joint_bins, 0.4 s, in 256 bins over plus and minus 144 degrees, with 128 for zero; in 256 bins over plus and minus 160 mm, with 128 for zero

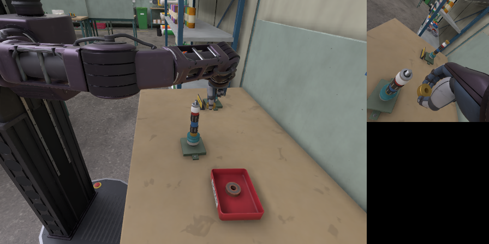R joints 94 19 -97 66 123 -59 -48, 563 37 211, 0 1 -100, 5 100 1, 22, tips 13 21 104, 20 56 105, 5 56 105, -8 35 47, -18 35 43. Torso joints 633. Camera 521 -537 506, -7 83 -55, 99 11 3

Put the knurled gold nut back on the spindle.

128 125 133 123 130 117 116 23 128 128 128 128 128 128 128 128 128 128 128 128 128 128 128 133
